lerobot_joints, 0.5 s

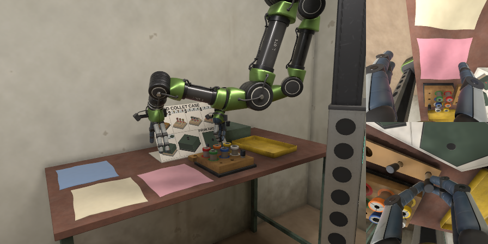R joints -18 5 85 39 -79 102, 469 -23 87, 0 1 -100, 3 -100 -1, 10, tips 0 -13 144, 12 14 146, -12 14 146. L joints 43 11 95 38 -93 111, 467 492 193, 0 0 -100, 85 -53 0, 126, tips 0 75 145, 12 -74 147, -12 -74 147. Torso joints 832. Base. Camera -179 1237 474, 56 -80 -20, -82 -57 -4
{"right_j1.pos": -17.8, "right_j2.pos": 4.6, "right_j3.pos": 84.5, "right_j4.pos": 39.4, "right_j5.pos": -79.2, "right_j6.pos": 101.6, "right_grip.pos": 8, "right_thumb_x.pos": 0.0, "right_thumb_y.pos": -13.1, "right_thumb_z.pos": 144.2, "right_index_x.pos": 11.5, "right_index_y.pos": 14.1, "right_index_z.pos": 145.8, "right_middle_x.pos": -11.5, "right_middle_y.pos": 13.7, "right_middle_z.pos": 146.1, "left_j1.pos": 43.4, "left_j2.pos": 10.7, "left_j3.pos": 94.7, "left_j4.pos": 38.4, "left_j5.pos": -92.6, "left_j6.pos": 110.9, "left_grip.pos": 100, "left_thumb_x.pos": 0.0, "left_thumb_y.pos": 75.2, "left_thumb_z.pos": 145.4, "left_index_x.pos": 11.5, "left_index_y.pos": -74.1, "left_index_z.pos": 146.5, "left_middle_x.pos": -11.5, "left_middle_y.pos": -74.1, "left_middle_z.pos": 146.5, "t1.pos": 832.3, "forward.pos": 0.0, "left.pos": 0.0, "turn_left.pos": 0.0}

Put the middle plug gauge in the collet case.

{"right_j1.pos": -21.2, "right_j2.pos": 3.1, "right_j3.pos": 98.3, "right_j4.pos": 37.3, "right_j5.pos": -86.9, "right_j6.pos": 111.8, "right_grip.pos": 0, "right_thumb_x.pos": 0.0, "right_thumb_y.pos": -4.2, "right_thumb_z.pos": 140.9, "right_index_x.pos": 11.5, "right_index_y.pos": 6.3, "right_index_z.pos": 142.8, "right_middle_x.pos": -11.5, "right_middle_y.pos": 4.8, "right_middle_z.pos": 142.9, "left_j1.pos": 43.4, "left_j2.pos": 10.7, "left_j3.pos": 94.7, "left_j4.pos": 38.4, "left_j5.pos": -92.6, "left_j6.pos": 110.9, "left_grip.pos": 100, "left_thumb_x.pos": 0.0, "left_thumb_y.pos": 75.2, "left_thumb_z.pos": 145.4, "left_index_x.pos": 11.5, "left_index_y.pos": -74.1, "left_index_z.pos": 146.5, "left_middle_x.pos": -11.5, "left_middle_y.pos": -74.1, "left_middle_z.pos": 146.5, "t1.pos": 832.3, "forward.pos": 0.0, "left.pos": -0.1, "turn_left.pos": 0.0}
